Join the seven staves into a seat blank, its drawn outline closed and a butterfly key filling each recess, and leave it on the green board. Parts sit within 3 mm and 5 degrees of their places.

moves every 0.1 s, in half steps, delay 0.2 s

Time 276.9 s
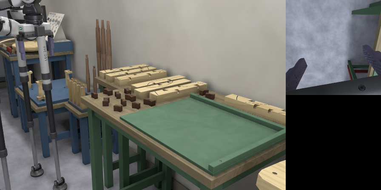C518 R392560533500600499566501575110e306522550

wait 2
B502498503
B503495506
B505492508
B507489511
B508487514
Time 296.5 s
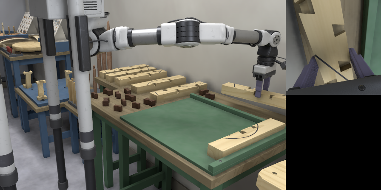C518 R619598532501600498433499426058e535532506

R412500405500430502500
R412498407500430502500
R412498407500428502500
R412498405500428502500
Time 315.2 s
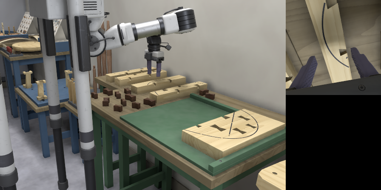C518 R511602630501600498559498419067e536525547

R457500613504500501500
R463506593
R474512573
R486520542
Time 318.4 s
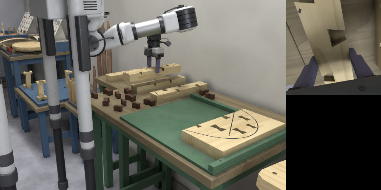C518 R513597621501600500559500419058e536523539

R540498382
R540498382
R542500382
R542500382
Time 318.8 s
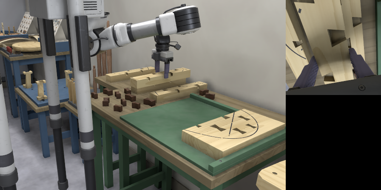C518 R522597595501600500559499419058e534521511

R540500382
R540498382
R540498384
R542498384
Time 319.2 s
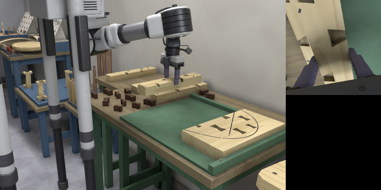C518 R532597569501600500559499419058e523521484

R542498384
R542498384
R540498384
R540498382
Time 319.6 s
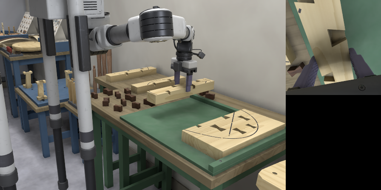C518 R541597543501600499559499419058e506522464

R540500384
R541504388
R537510397
R525530430
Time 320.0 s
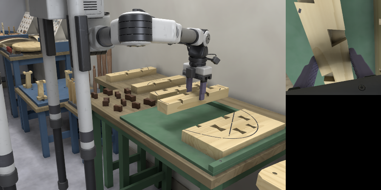C518 R550597517500600499559499419058e491523453

R515548462500500498500
R507546486
R502530498e504524497
R498512502e502516498
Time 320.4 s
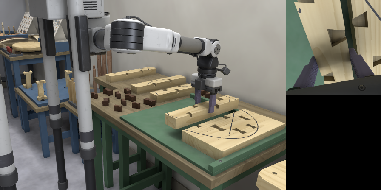C518 R555606504501600499559499419058e485529450

Re500502500
R500498500
hold
R500500500
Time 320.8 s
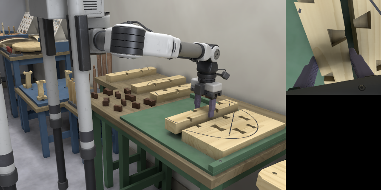C518 R555608504501600499559498419058e486531449

R507516503
R513530504
R513524506
R509512506500500500510
